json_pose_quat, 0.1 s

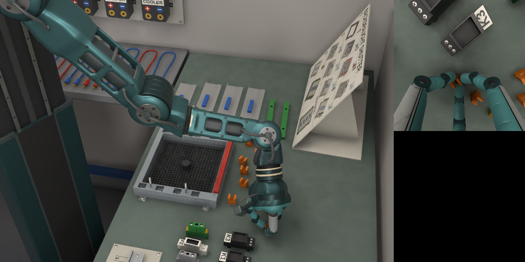R 491 253 23, 0 0 -100, -78 62 0, 12, tips 0 -17 152, 10 6 151, -13 8 152. Base. Camera 945 -407 1022, -54 52 -66, 72 70 -4
{"arm": {"position": [0.491, 0.253, 0.023], "rotation": [0.001, -0.435, 0.901, 0.001], "gripper": 0.012, "thumb": [0.000, -0.017, 0.152], "index": [0.010, 0.006, 0.151], "middle": [-0.013, 0.008, 0.152]}, "base": [0.000, 0.000, 0.000]}

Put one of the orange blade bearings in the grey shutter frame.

{"arm": {"position": [0.491, 0.253, 0.034], "gripper": 0.000, "thumb": [0.000, -0.013, 0.151], "index": [0.009, 0.006, 0.151], "middle": [-0.009, 0.005, 0.151]}}
